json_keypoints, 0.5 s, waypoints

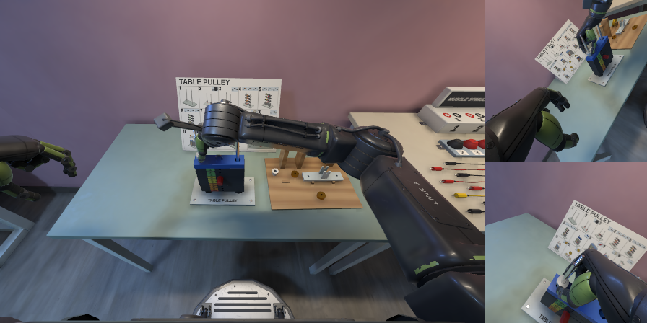R 466 124 201, -1 28 -96, 99 14 3, 10, tips 16 28 124, 15 62 125, 7 45 63, -10 43 56, -22 42 51. L 311 395 277, 0 0 -100, -90 43 0, 53, tips 15 -13 125, 24 -80 125, 6 -81 125, -10 -40 66, -21 -40 59. Base. Head 0 49. Camera 98 4 585, 66 0 -75, 0 -100 0
{"right": {"points": [466.9, 90.8, 316.8, 451.0, 121.7, 201.0, 480.5, 125.9, 201.9], "thumb": [15.8, 28.4, 124.0], "index": [15.5, 61.7, 125.1], "middle": [6.8, 44.7, 62.6], "ring": [-9.9, 43.4, 55.6], "little": [-22.0, 42.2, 50.8]}, "left": {"points": [311.0, 395.0, 397.3, 278.5, 410.5, 277.3, 343.9, 379.2, 277.4], "thumb": [14.7, -12.9, 124.5], "index": [23.7, -80.0, 125.3], "middle": [6.3, -80.8, 125.0], "ring": [-9.7, -40.0, 66.2], "little": [-21.1, -39.5, 59.5]}, "base": [0.0, 0.0, 0.000], "head": [0.001, 0.848]}

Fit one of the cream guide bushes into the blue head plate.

{"right": {"points": [464.4, 73.8, 311.5, 457.9, 124.5, 202.5, 477.6, 127.1, 204.4], "thumb": [16.5, 45.7, 119.0], "index": [18.3, 44.5, 119.2], "ring": [-10.0, 43.6, 55.3], "little": [-21.6, 42.2, 51.0]}, "left": {"points": [311.4, 394.5, 397.6, 278.8, 410.1, 277.5, 344.4, 378.6, 277.7], "thumb": [14.7, -13.0, 124.5], "middle": [6.3, -81.3, 125.0], "ring": [-9.8, -39.9, 65.7], "little": [-20.8, -39.5, 59.5]}, "base": [0.0, -0.5, 0.000], "head": [0.005, 0.844]}
